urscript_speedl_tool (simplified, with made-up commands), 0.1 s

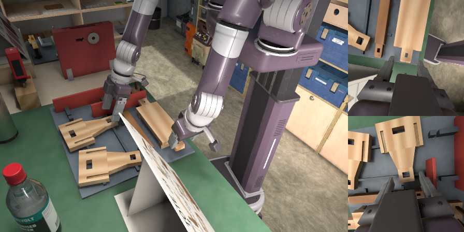R -199 587 732, -31 93 -21, -56 0 83, 69. L 47 576 592, -21 91 37, 86 0 51, 62. Camera 656, 3 63 77, 100 -4 0

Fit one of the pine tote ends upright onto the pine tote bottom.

right: speedl(in_tool([-0.012, 0.002, 0.056, 0.00, 0.00, 0.00]), a=5)
right: rq_move(71)
left: speedl(in_tool([0.000, 0.000, 0.000, 0.00, 0.00, 0.00]), a=5)
left: rq_move(87)
